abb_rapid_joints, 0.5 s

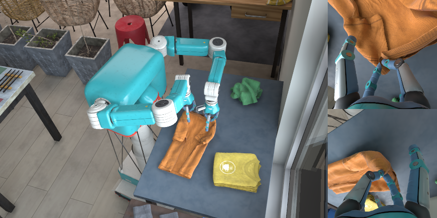R joints 108 11 -86 100 97 -72 80, 297 92 122, 5 3 -100, 87 49 6, 0, tips 0 -1 123, 76 0 122, 0 12 122, -75 0 122. L joints 79 43 -74 106 -94 81 -94, 423 105 84, 0 -9 -100, -99 -13 1, 0, tips 0 7 121, 75 0 122, 0 -1 123, -85 0 117. Torso joints 413. Base. Camera 841 -870 1369, -40 54 -74, 87 48 -12
T_ROB_R: MoveAbsJ [107.5,10.8,-86.5,99.6,96.9,-72.0,79.7], vmax, fine, tool0;
T_ROB_R: g_MoveTo 0.0;
T_ROB_R: Set_thumb [0.0,-0.8,122.7];
T_ROB_R: Set_index [75.8,0.0,122.0];
T_ROB_R: Set_middle [0.0,11.6,122.2];
T_ROB_R: Set_ring [-75.1,0.0,121.9];
T_ROB_L: MoveAbsJ [78.8,43.3,-74.3,106.3,-94.5,80.8,-93.9], vmax, fine, tool0;
T_ROB_L: g_MoveTo 0.0;
T_ROB_L: Set_thumb [0.0,7.0,121.4];
T_ROB_L: Set_index [75.1,0.0,122.1];
T_ROB_L: Set_middle [0.0,-1.4,123.0];
T_ROB_L: Set_ring [-85.1,0.0,117.4];
Set_torso [413.2];
Set_base [0.0,0.0,0.0];

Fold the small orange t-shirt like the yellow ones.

T_ROB_R: MoveAbsJ [104.9,6.5,-88.8,97.0,93.2,-69.1,81.3], vmax, fine, tool0;
T_ROB_R: Set_thumb [0.0,28.2,95.6];
T_ROB_R: Set_index [75.6,0.0,122.1];
T_ROB_R: Set_middle [0.0,-28.1,85.2];
T_ROB_R: Set_ring [-75.1,0.0,121.8];
T_ROB_L: MoveAbsJ [76.6,44.8,-76.2,107.7,-96.9,80.0,-94.2], vmax, fine, tool0;
T_ROB_L: g_MoveTo 0.3;
T_ROB_L: Set_thumb [0.0,-20.7,98.6];
T_ROB_L: Set_index [75.0,0.0,122.2];
T_ROB_L: Set_middle [0.0,37.1,79.2];
T_ROB_L: Set_ring [-85.3,0.0,117.5];
Set_base [-0.3,0.0,0.0];
